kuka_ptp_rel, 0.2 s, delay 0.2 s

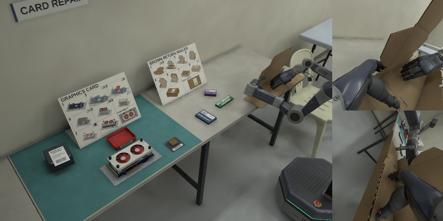R joints 14 20 -33 93 32 -69 -66, 517 -31 814, 44 -6 -90, 19 98 3, 96, tips 14 -14 122, 22 108 124, 4 107 125, -13 107 122, -28 104 102. L joints 27 35 -17 60 75 -84 -22, 548 136 854, -28 -75 -60, -90 42 -11, 96, tips 15 12 123, 23 -103 125, 4 -106 125, -13 -107 122, -28 -104 102. Torso joints 549. Base. Camera -289 1687 1988, 60 -50 -63, -64 -77 0

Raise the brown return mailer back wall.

R: PTP_REL {A1 0.01, A2 -0.03, A3 -0.01, A4 0.06, A5 -0.02, A6 -0.02, A7 0.01}
R: GRIP(90.9)
R: SET_thumb({thumb_x 1.2, thumb_y 0.5, thumb_z -0.3})
R: SET_index({index_x 0.1, index_y -1.3, index_z 0.1})
L: PTP_REL {A1 -0.40, A2 1.26, A3 0.14, A4 -2.40, A5 0.54, A6 -0.48, A7 -1.88}
L: SET_index({index_x -0.3, index_y -2.3, index_z -0.9})
